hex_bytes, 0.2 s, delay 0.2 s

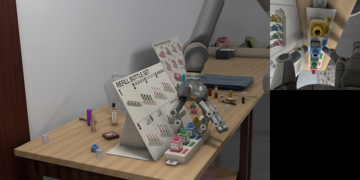R 188 478 1352, -9 98 -20, 89 -1 -45, 49, tips 0 -37 176, 30 121 160, 0 35 178, -30 120 160. Base. Camera 543, -1 24 97, 100 3 0

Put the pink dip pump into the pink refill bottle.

7EE7FF7B6800800800AD38008008008008008008008008008008077EE800800800
